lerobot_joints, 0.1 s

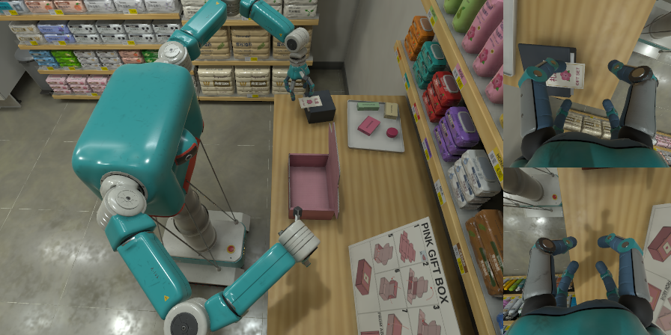R joints 57 60 -40 99 -90 96 -88, 470 -281 1033, 0 22 -98, 70 -70 -16, 44, tips 0 -29 123, 29 0 123, 0 29 123, -29 0 123. L joints 88 82 -96 100 -72 61 -88, 474 380 1007, 12 -18 -98, -47 -88 10, 79, tips 0 46 123, 46 0 123, 0 -46 123, -47 0 123. Torso joints 492. Base. Camera 421 -560 1891, -10 53 -84, 99 10 -5
{"right_j1.pos": 57.0, "right_j2.pos": 60.2, "right_j3.pos": -39.6, "right_j4.pos": 98.9, "right_j5.pos": -89.7, "right_j6.pos": 96.5, "right_j7.pos": -87.9, "right_grip.pos": 35, "right_thumb_x.pos": 0.0, "right_thumb_y.pos": -28.8, "right_thumb_z.pos": 123.2, "right_index_x.pos": 29.1, "right_index_y.pos": 0.0, "right_index_z.pos": 122.9, "right_middle_x.pos": 0.0, "right_middle_y.pos": 28.8, "right_middle_z.pos": 122.9, "right_ring_x.pos": -28.6, "right_ring_y.pos": 0.0, "right_ring_z.pos": 123.2, "left_j1.pos": 87.9, "left_j2.pos": 82.4, "left_j3.pos": -96.2, "left_j4.pos": 99.8, "left_j5.pos": -72.0, "left_j6.pos": 61.1, "left_j7.pos": -88.4, "left_grip.pos": 63, "left_thumb_x.pos": 0.0, "left_thumb_y.pos": 46.5, "left_thumb_z.pos": 123.2, "left_index_x.pos": 46.2, "left_index_y.pos": 0.0, "left_index_z.pos": 123.0, "left_middle_x.pos": 0.0, "left_middle_y.pos": -46.3, "left_middle_z.pos": 122.9, "left_ring_x.pos": -46.7, "left_ring_y.pos": 0.0, "left_ring_z.pos": 123.2, "t1.pos": 491.9, "forward.pos": 0.0, "left.pos": 0.0, "turn_left.pos": 0.0}

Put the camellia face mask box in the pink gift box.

{"right_j1.pos": 56.9, "right_j2.pos": 60.4, "right_j3.pos": -39.5, "right_j4.pos": 98.8, "right_j5.pos": -89.7, "right_j6.pos": 96.4, "right_j7.pos": -87.9, "right_grip.pos": 36, "right_thumb_x.pos": 0.0, "right_thumb_y.pos": -29.3, "right_thumb_z.pos": 122.9, "right_index_x.pos": 29.8, "right_index_y.pos": 0.0, "right_index_z.pos": 123.3, "right_middle_x.pos": 0.0, "right_middle_y.pos": 28.9, "right_middle_z.pos": 122.8, "right_ring_x.pos": -29.5, "right_ring_y.pos": 0.0, "right_ring_z.pos": 123.0, "left_j1.pos": 88.0, "left_j2.pos": 82.1, "left_j3.pos": -96.2, "left_j4.pos": 99.5, "left_j5.pos": -72.0, "left_j6.pos": 61.3, "left_j7.pos": -88.2, "left_grip.pos": 63, "left_thumb_x.pos": 0.0, "left_thumb_y.pos": 46.9, "left_thumb_z.pos": 123.1, "left_index_x.pos": 46.6, "left_index_y.pos": 0.0, "left_index_z.pos": 123.0, "left_middle_x.pos": 0.0, "left_middle_y.pos": -46.6, "left_middle_z.pos": 122.9, "left_ring_x.pos": -46.2, "left_ring_y.pos": 0.0, "left_ring_z.pos": 123.2, "t1.pos": 491.9, "forward.pos": 46.4, "left.pos": 1.1, "turn_left.pos": -4.1}
